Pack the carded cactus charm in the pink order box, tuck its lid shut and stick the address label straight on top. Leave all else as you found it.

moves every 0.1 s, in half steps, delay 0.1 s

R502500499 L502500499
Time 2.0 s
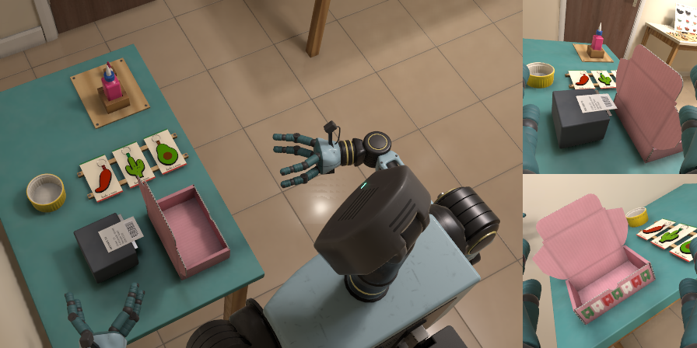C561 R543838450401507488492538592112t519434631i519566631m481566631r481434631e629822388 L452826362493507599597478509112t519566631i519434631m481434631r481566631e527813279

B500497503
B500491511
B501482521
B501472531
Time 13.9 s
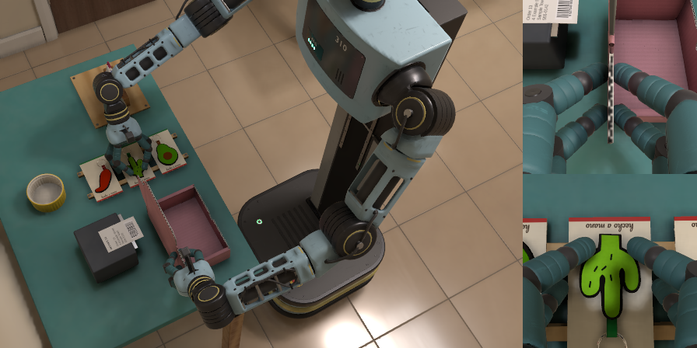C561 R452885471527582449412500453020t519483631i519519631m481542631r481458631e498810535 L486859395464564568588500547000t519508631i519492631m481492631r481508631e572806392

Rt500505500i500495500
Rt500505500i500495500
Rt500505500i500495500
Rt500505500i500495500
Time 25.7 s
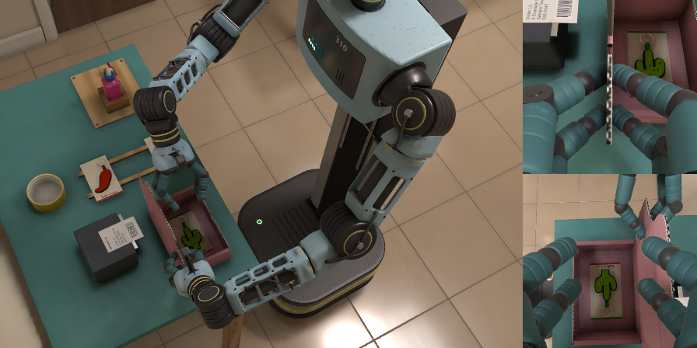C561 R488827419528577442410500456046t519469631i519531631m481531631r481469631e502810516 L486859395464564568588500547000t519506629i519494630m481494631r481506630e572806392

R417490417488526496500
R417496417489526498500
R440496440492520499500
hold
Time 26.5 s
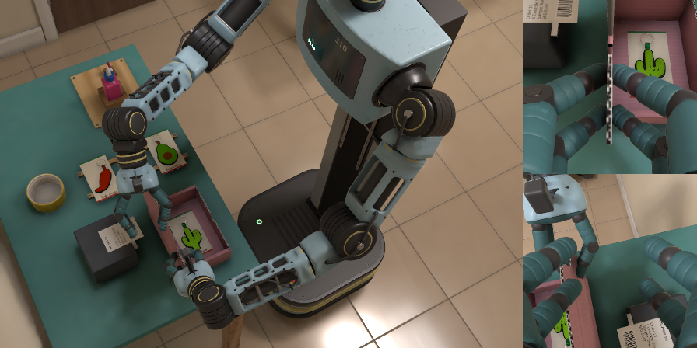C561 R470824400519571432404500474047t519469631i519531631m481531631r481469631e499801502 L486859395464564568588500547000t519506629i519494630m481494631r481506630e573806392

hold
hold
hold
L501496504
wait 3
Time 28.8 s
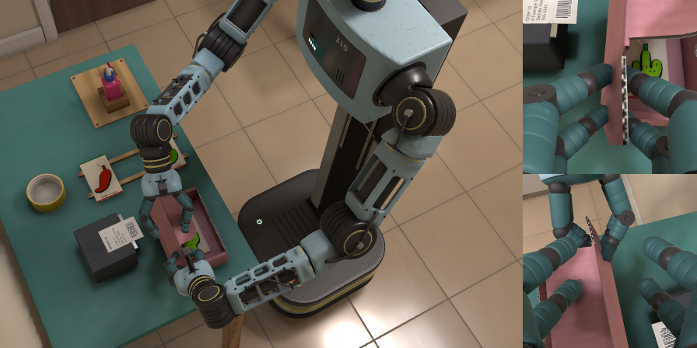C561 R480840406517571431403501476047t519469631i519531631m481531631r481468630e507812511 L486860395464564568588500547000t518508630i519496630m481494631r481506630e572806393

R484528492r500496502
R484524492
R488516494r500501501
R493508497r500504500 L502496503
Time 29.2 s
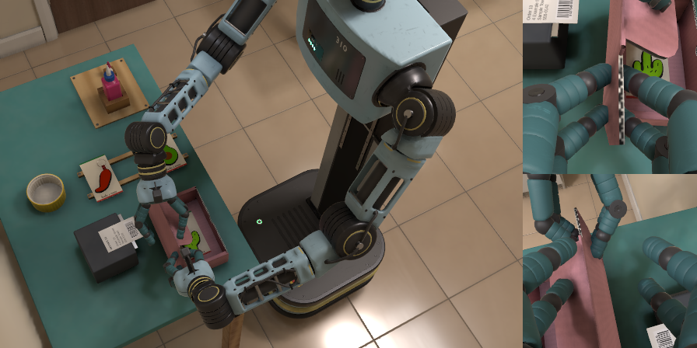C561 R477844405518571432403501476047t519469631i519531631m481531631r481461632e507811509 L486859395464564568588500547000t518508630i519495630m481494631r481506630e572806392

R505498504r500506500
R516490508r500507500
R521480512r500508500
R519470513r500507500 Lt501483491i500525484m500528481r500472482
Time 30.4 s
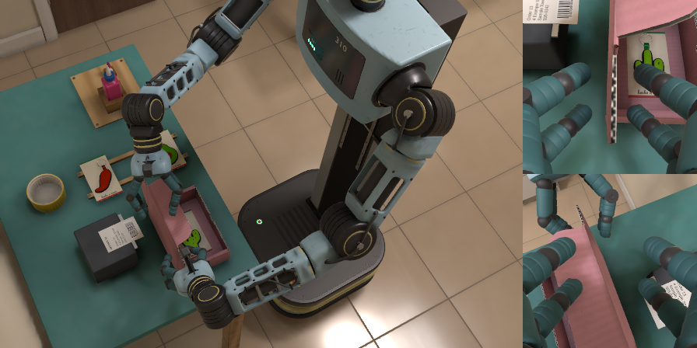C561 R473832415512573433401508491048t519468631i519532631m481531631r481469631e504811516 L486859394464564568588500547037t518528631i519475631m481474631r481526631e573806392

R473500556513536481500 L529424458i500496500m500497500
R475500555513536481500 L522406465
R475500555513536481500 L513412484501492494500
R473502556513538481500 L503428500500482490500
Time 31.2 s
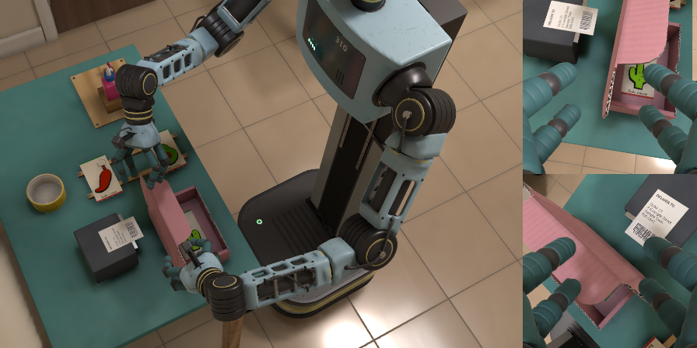C561 R464832434503581441411529535048t519468631i519532631m481531631r481468631e505814524 L489838389459568561578491562047t518532631i519468631m481468631r481532631e582805387

L489486520503460480500
L489486520502458479500
R501500502500500500500 L489486520502458479500
L489484523502458479500
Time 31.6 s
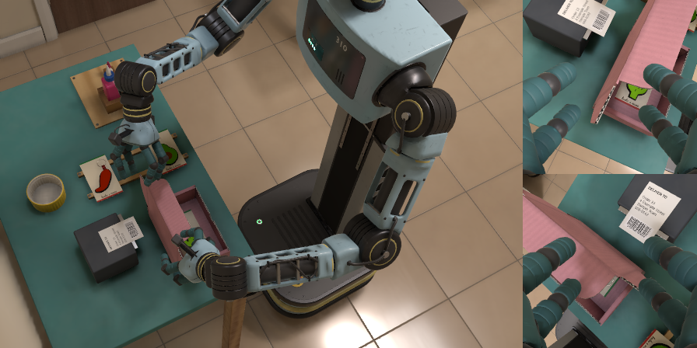C561 R463832436502582442413529539048t519468631i519532631m481531631r481468631e505814525 L487836392454573551558481579047t518532631i519468631m481468631r481532631e584808388

L489484523504460478500
L489484523504460478500
L488484521502460479500
L489486520503462480500
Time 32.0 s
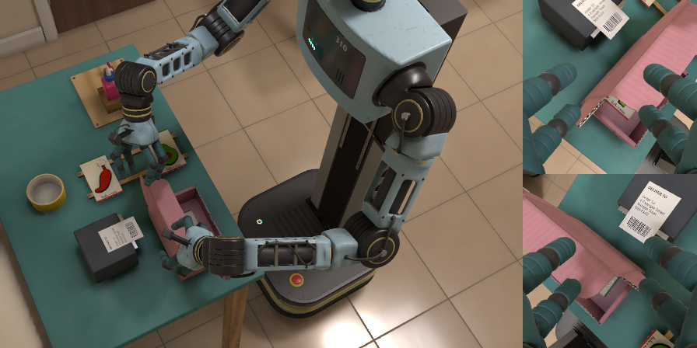C561 R463832436502582442413529539048t519468631i519532631m481531631r481468631e505814525 L485834395453578541534473590047t518532631i519468631m481468631r481532631e584808389

L493490515502472486500
L497494507
hold
hold
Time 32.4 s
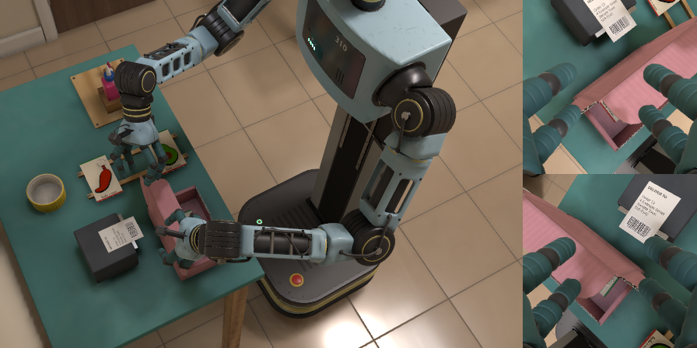C561 R463832436502582442413529539048t519468631i519532631m481531631r481468631e505814525 L483832397453581534517470594047t518532631i519468631m481468631r481532631e582809390

hold
hold
R501512502 L501512502
R501526502 L500526500500502500500
R503536500500502500500 L499536498
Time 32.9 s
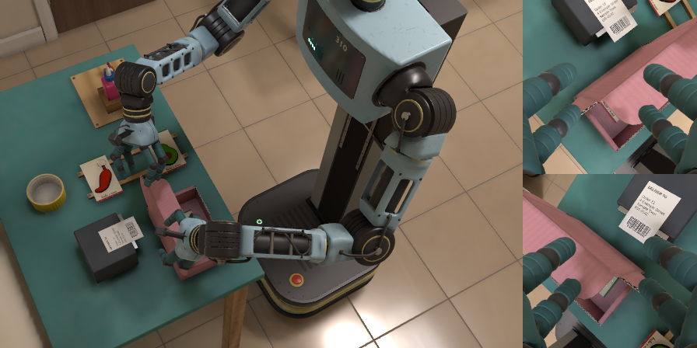C561 R463834436502582442413529539048t519468631i519532631m481531631r481468631e505814525 L483833397453581535517470594047t518532631i519468631m481468631r481532631e582809391

R503538500 L499538498500504500500
R503534500502494499500 L500534500499510498500
R504528502504486499500 L504530502498516497500
R505524504504484499500 L505524504495514496500
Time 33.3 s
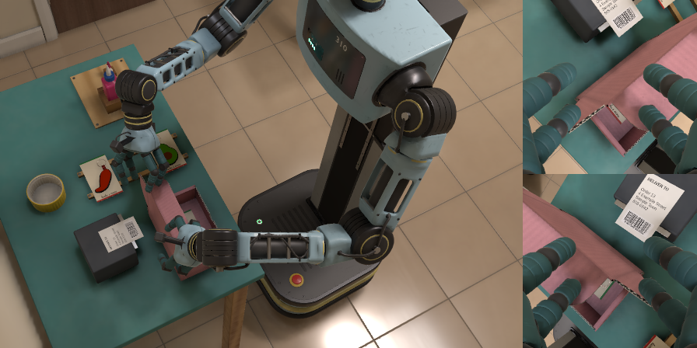C561 R463840435503582443412530538048t519468631i519532631m481531631r481468631e507815525 L483840396455582536521470593047t518532631i519468631m481468631r481532631e582809392

R505524504504490502500 L505522504
R503522505501498502500 L504522502
R502520503501506502500r500502499 L503520500500496500500
R501518504500512500500 L502518499500488500500
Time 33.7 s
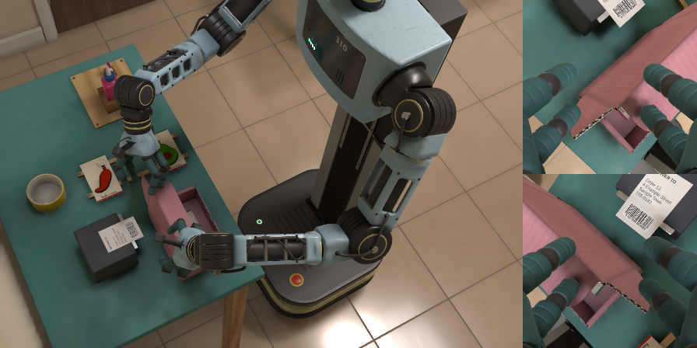C561 R464844436506583445410529534048t519468631i519532631m481531631r481466632e507815525 L484844397458583537525471592047t518532631i519468631m481468631r481533631e581809392

R500518503498518501500 L502516499501482502500
R502512503498526501500r500503500 L504514502500472500500r500498500e523512505
R505508504500536500500 L506508505500464500500
R510504503502544499500 L509506506499456498500
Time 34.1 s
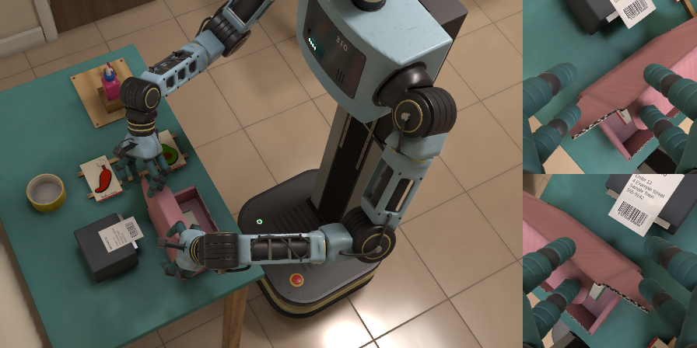C561 R464847436499583444415529544048t519468631i519532631m481532631r481468631e509817526 L484846396454583532513471595047t518532631i519468631m481468631r481532631e583811393

R511504505502546499500 L509504509499454498500r500499501
R512504504503548498500 L509504509499454496500
R513504501505546494500 L508504511503454493500
R513504498507544490500 L506504513504456488500r500500501
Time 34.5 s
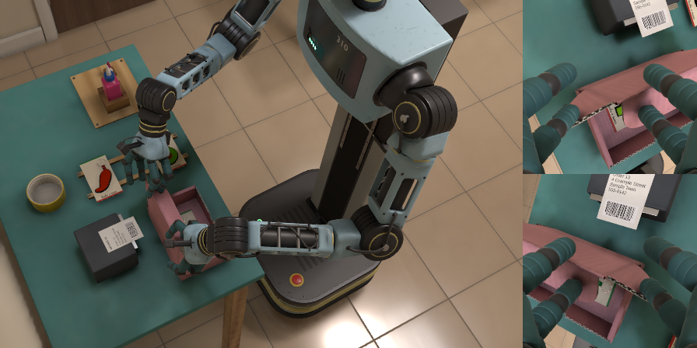C561 R465847437486584447430529566048t519468631i519532631m481533631r481469631e515820526 L485847397449584519488471595047t518532631i519468631m481467631r481531631e588814395

R514504495510540486500r500500501 L503504515506460484500
R513504491512532482500r500499501 L500504517508468480500
R514504488511526480500 L498504518511474480500
R512502486507514478500m500497499r500497501 L494502519513486481500m500503499r500502500
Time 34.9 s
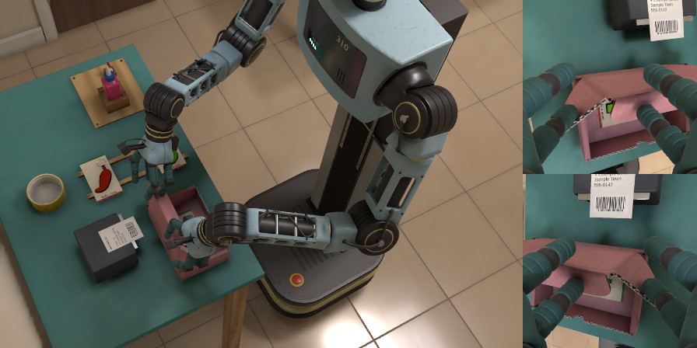C561 R467848436483588456449530580048t519468631i519532631m481535631r481470631e519820522 L486847399454588512465469589047t518532631i519468631m481465631r481530631e587816399

R510500486504504478500m500496499 L493500517514496482500
R507500485504496478500m500494499r500497501 L490500517516504484500m500505499r500503500
R506498484502490479500 L489498515517510486500m500507500
R506498484502486479500m500492500r500498500 L490498514516514488500m500508500
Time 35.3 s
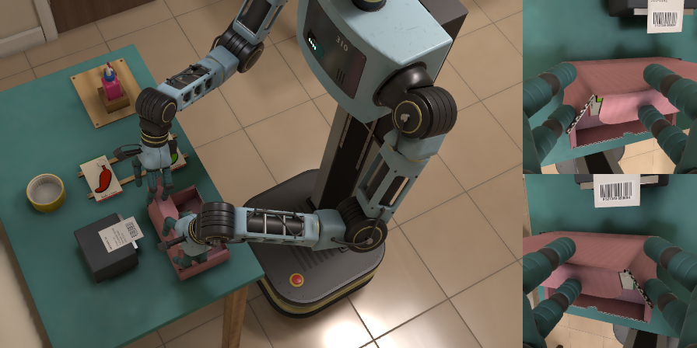C561 R468848434493591459454534582048t519468631i519532631m481536631r481468631e517819516 L485848401463591519460466585047t518532631i519468631m481464631r481532631e581814400

R508500487500484483500r500498500 L494498516513516491500m500509500
R519502496496486498500m500491500e496500508 L508502519504514502500
R532504507490490514500m500491499 L523504523496510515500m500509499
R540508515487492524500m500491499r500501500 L536508523489508525500
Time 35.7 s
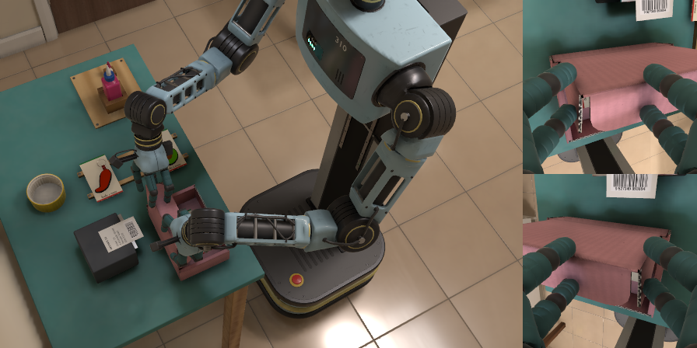C561 R470848433503591458450537578048t519468631i519532631m481534631r481466631e514816513 L485848403468591527466462586047t518532631i519468631m481466631r481533631e577812400

R543510519485494528500 L540510525485506528500m500508499
R543514519486494529500 L539514524484506529500
R540516518486494529500m500492499 L536516523484506529500t500501500r500499500
R539520517486492529500r500502499 L536520523484508529500m500508499
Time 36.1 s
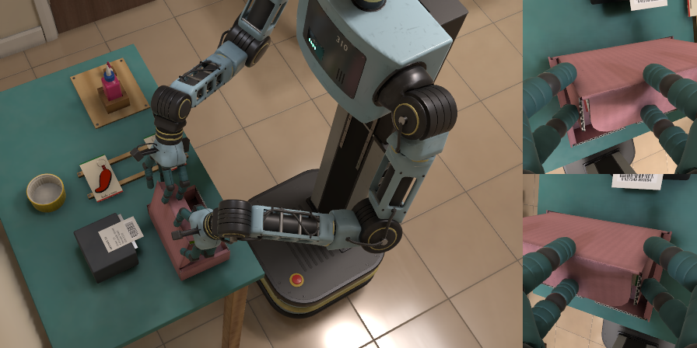C561 R476850436490587451441534573048t519468631i519532631m481533631r481466631e522822523 L491850407454586520475465590047t518531631i519468631m481467631r481534631e589817401

R539522517486492529500r500503499 L535522524482508527500t500501501r500498500
R538526515488494531500 L533526523482506527500
R536528513488494531500r500503500 L531528522482506527500
R534530513488494531500r500503500 L529530521482506527500r500497500e572500515
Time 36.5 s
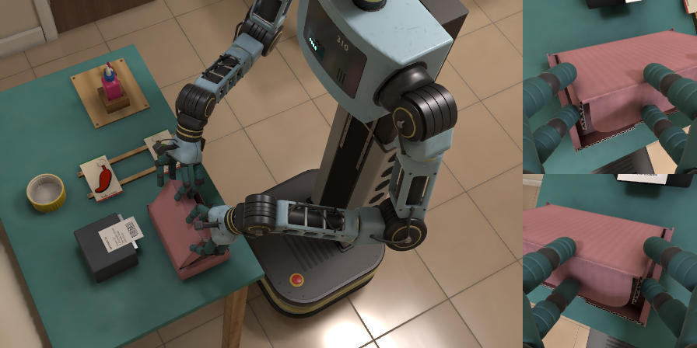C561 R482853439477580444433528568048t519468631i519532631m481532631r481467631e530824534 L497853410441579514484471594047t519532631i519468631m481468631r481534631e604820403

R531532512490494531500 L527532520480506527500e566496517
R531536512492496530500m500492499 L527536520479504522500e559498522
R531540510496496530500 L527540520477504519500t500501500
R529542509498496528500 L524544520477502516500
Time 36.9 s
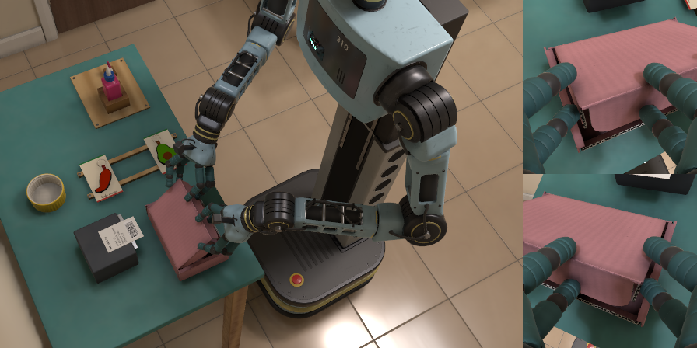C561 R487859441465571439427519565048t519468631i519532631m481532631r481468631e538825542 L501859412430571507490481598047t519532631i519468631m481468631r481533631e615820406

R526544509501498529500 L521544519477502516500t500501500r500497500
R522542507500498527500t499499500r500502500 L519544516479502515500
R519538506501498522500 L515540511481502511500r500498500
R511524509509500509500e509498499 L512526504486500498500
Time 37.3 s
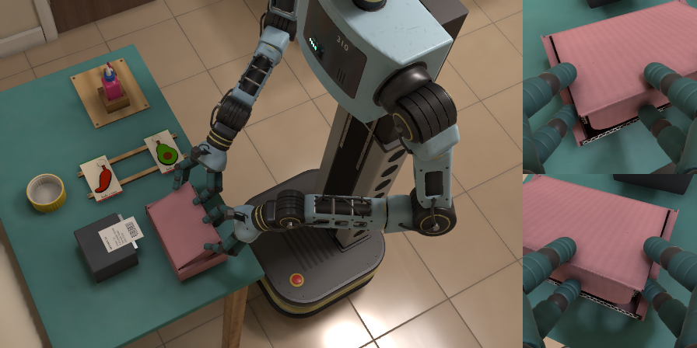C561 R490866442455565439423507564048t519468631i519532631m481532631r481468631e546824545 L505866415424565499493493599047t519532631i519468631m481468631r481531631e622820412

R504512512518500494500e488502494 L512512496492500481500t499501500
R498506518528502485500m500493499e475504486 L513506491498498470500
R498508521532502480500 L514508485498498462500
R496514522534502478500t499501500i500499500r500502500 L516514484497498461500m500503500
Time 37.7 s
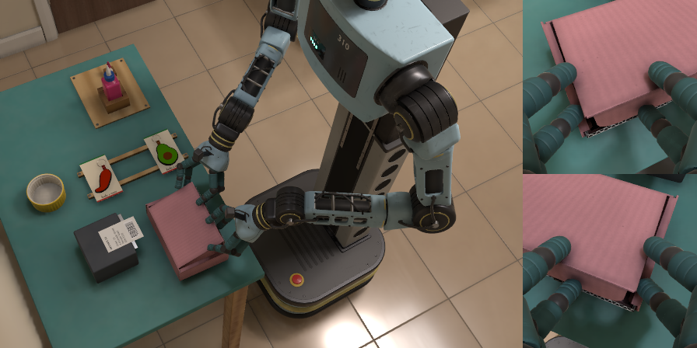C561 R491868444456571445424503565053t520463631i519532631m481528631r481469631e546824545 L507868414430571497492497600052t520536631i519468631m481472631r481531631e621820414

R499520523533500481500t498508499i500493499m500497499r500507499 L517520483496498463500i500504500r500496499
R501534519525500487500t498513499i500485498m500492498r500513498 L516534488496500471500t498489499i500511498m500506499r500489498
R503548515t497519498i500479495m500485496r500520495 L514548492496500481500t497482498i500520495m500514496r500481495
R502560513t497519498i500485496m500488497r500515496 L514560495t496476496i500524492m500520493r500476492
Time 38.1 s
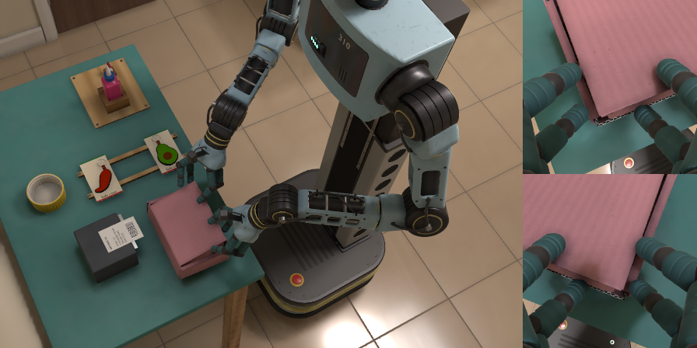C561 R492868447464581454425503566046t522461630i519523630m481522629r481476630e542825541 L509867413441581497491497600050t523540631i519474630m481477630r481526630e617821411

R500566514t496516499i500495499m500495499r500506499 L513566494t495478497i500514495m500513495r500485495
R491506494502500499500t495511500i500501500m500505502r500497501 L491506494502500499500t495484499i500505499m500502500r500494499
Ri500501501 Lt495489500i500498501m500491503r500502501
Rt495512500i500502501m500508502r500497501 Li500498502m500491504
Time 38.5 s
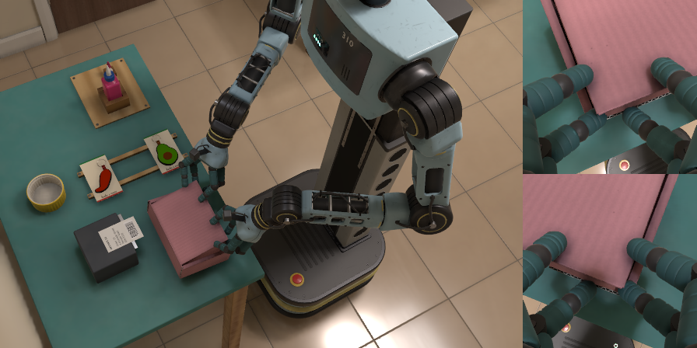C561 R492868447464579451425506566041t523463631i519520629m481516628r481481629e543824542 L510868414439579500491493599037t523534630i519480628m481489626r481518628e618821412

Ri500500501m500502501r500499501
Ri500501500m500504500r500497501 Lt497493500m500494502r500504502
R505508507504500502500i500502500m500503500r500497500 Li500501500m500497500r500502501
R501508504500498507500t498503500i500504501m500505501r500495501 L503508500492502503500t498495500i500499500m500497500r500503501
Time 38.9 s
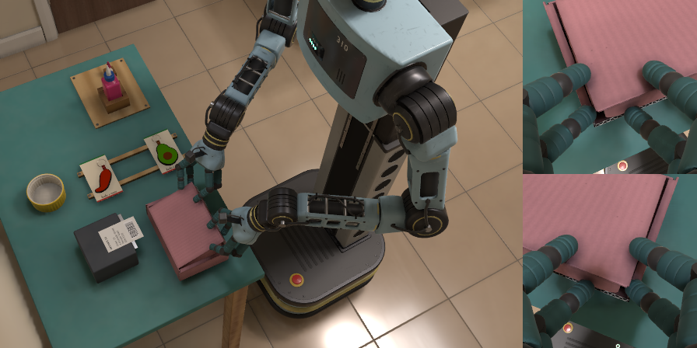C561 R491868446464580451425506566036t520470631i519522630m481521630r481479630e543825541 L508868413439580500490493599035t521530630i519479630m481480630r481520629e617821412

R497508502495498513500t499500500i500508501m500509501r500491501 L500508497489502513500t499500501i500492502m500490502r500509502
R497508502492496520500t499498500i500509501m500509501r500491501 L498508497487502519500t499503501i500489502m500489502r500511502
R497506502492496520500m500507501r500493501 L499508498488502518500i500491501r500511502
R500506503495498513500t498498501 L500506500491502511500t498503500m500495500r500509501
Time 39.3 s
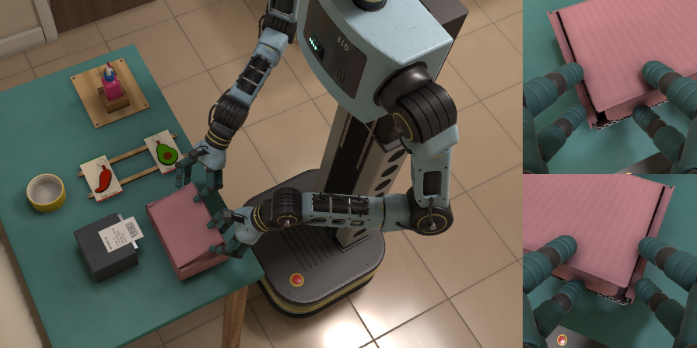C561 R490868446458574447424503565045t520469631i519529631m481529631r481471631e545825544 L508868413433574497492497600043t520531631i519471631m481471631r481528631e620821413

Lr500506500
Lt498503500r500501500
Rt497498500r500499500 Lt497503501r500498500
R500500500500500500500 L500500500500500500500
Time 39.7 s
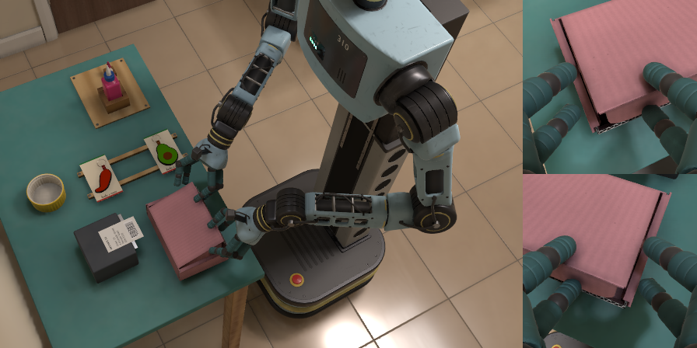C561 R490868446456571445424502565048t520468631i519532631m481531631r481468631e546824545 L507867412430571495492499600047t519531631i519468631m481468631r481534631e622820414

hold
hold
Lr500497500
hold
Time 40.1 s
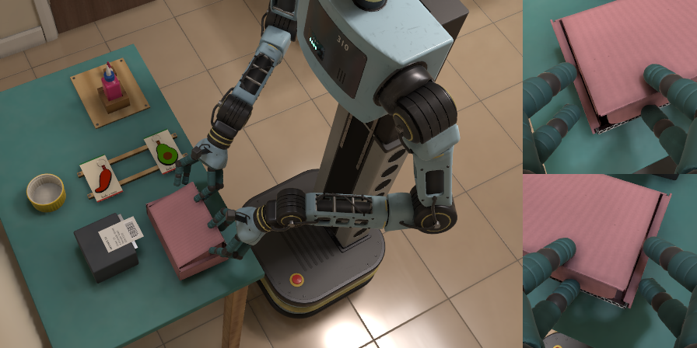C561 R490867446456571445424502565048t518468631i519532631m481531631r481467631e546824545 L507867412429571496492498600048t518532631i519468631m481468631r481534631e622820414

Lt499502500r500497499
R497504500498500504500 L497504500498500504500r500496499
R496502498494498509500r500501501 L494506499496502508500t500502500
R495502496492498513500t499499500 L494506499495502513500
R496502498492498513500t500499500 L494504499493502515500t500503500
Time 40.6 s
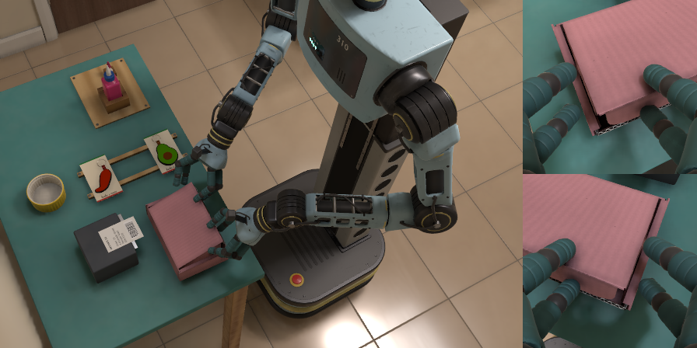C561 R490867445454568443423502564048t517468631i519532631m481531631r481467631e547824545 L507867412427568496493498600047t518532631i519468631m481468631r481533631e622820414

R497504500496498512500r500501500 L497504500493502510500r500497500
R497506500501498509500 L497506500491502504500
R497508500507500507500 L499510498489500498500
R497510500509500506500t500499500 L499512498489500495500
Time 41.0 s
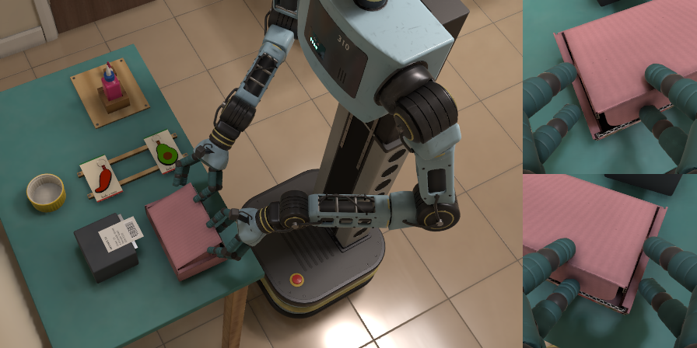C561 R490867445450564441423498563048t518468631i519532631m481531631r481467631e548824546 L506867412423564494494502600048t518533631i519468631m481468631r481532631e624820415

R497512500511500505500r500502500 L499514498491500494500r500497501
R497514500511500505500 L499516498491500494500t499502500
R497516500 L499518498491500494500t499502500
Rt499498501
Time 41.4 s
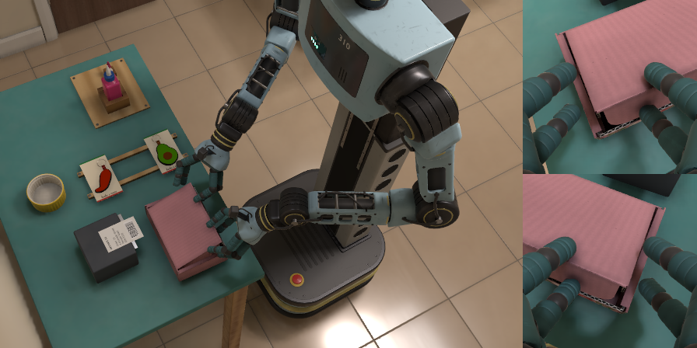C561 R490867445449564444423494563047t519469630i519532631m481531631r481468631e549824545 L506867412424564491494506600047t520532631i519468631m481468631r481532631e623820416

Rr500502499
Lr500496500
Lt498503501
hold
R493514500506498505500t497497501 L497516495493502497500t497503501
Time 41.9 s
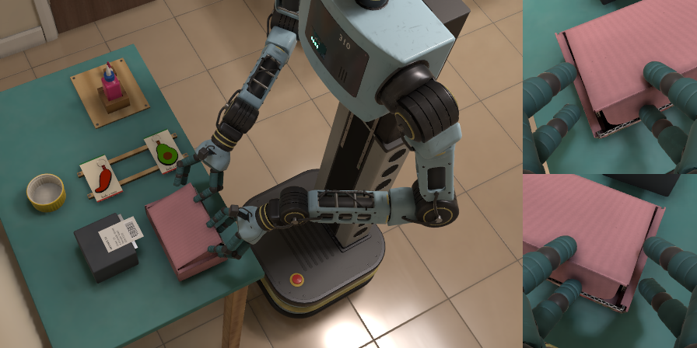C561 R490867445448564443423494563047t520469631i519532631m481531631r481469631e549824545 L507867413424565491494507600047t520531630i519468631m481468631r481532631e623821417

R492512499506490515500 L495514493485510503500
R492510499507484524500 L493512493477516509500t497504501
R489508498507480527500t497497501r500501500 L493510493472520512500t496504501
R490508497506482525500t497497501r500502501 L493508493476518512500
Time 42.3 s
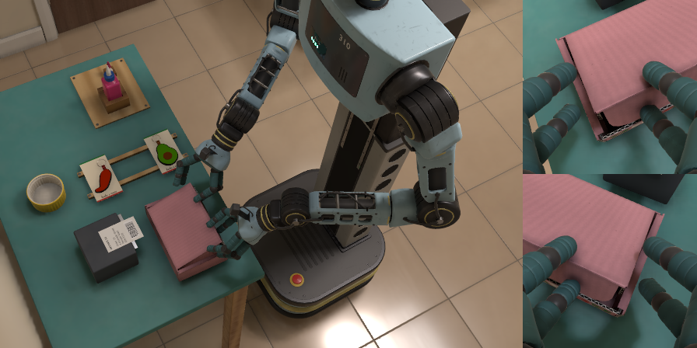C561 R489867445447561441421488560047t519469631i519532631m481531631r481467630e549824546 L506867412422561491498512599047t520531631i519468631m481468631r481533631e624820416

R493496497501488519500 L495496496484512509500
R500494503t501501500r500500501 L502494499491506504500
R502492503t501502499 L503494500t499501500
Rt502502499 Lr500499500
